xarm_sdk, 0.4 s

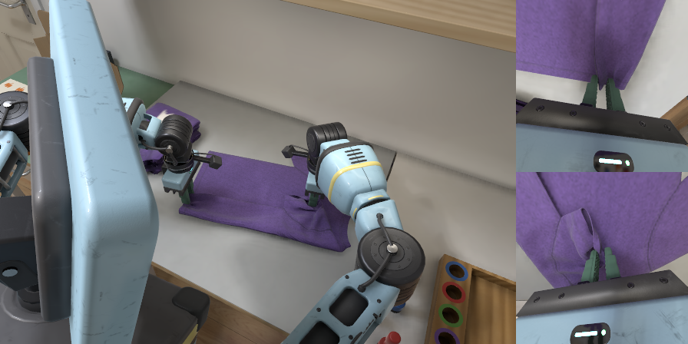R 632 -224 21, 0 0 -100, 99 13 0, 12. L 508 80 24, 0 -1 -100, -99 -12 0, 16. Base. Camera 55 -296 743, 62 25 -74, 39 -92 2
right.set_servo_cartesian([631.8, -223.9, 21.2, -179.7, 0.2, 97.6])
right.set_gripper_position(96)
left.set_servo_cartesian([508.3, 80.2, 23.5, -179.8, -0.4, -83.0])
left.set_gripper_position(124)
base.move(0.0, 0.0, 0.0)

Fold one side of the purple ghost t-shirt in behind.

right.set_servo_cartesian([639.1, -223.2, 21.2, -179.7, 0.2, 97.6])
right.set_gripper_position(222)
left.set_servo_cartesian([515.1, 81.0, 23.8, -179.8, -0.3, -83.0])
left.set_gripper_position(220)
